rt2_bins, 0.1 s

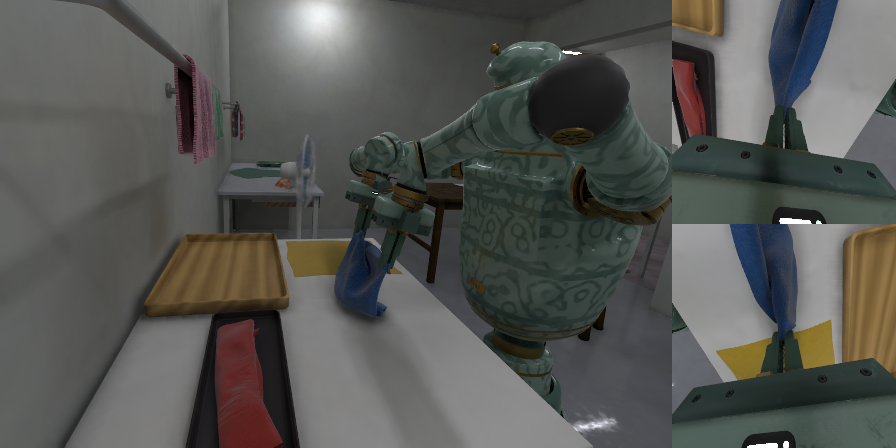R 433 -111 137, 23 4 -97, 97 1 23, 4. L 431 77 135, 22 -4 -97, -97 -1 -22, 5. Base. Camera 693 702 386, -23 -94 -26, -97 22 6

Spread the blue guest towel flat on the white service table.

0 134 129 138 129 121 128 242 134 129 138 127 122 128 242 128 128 128
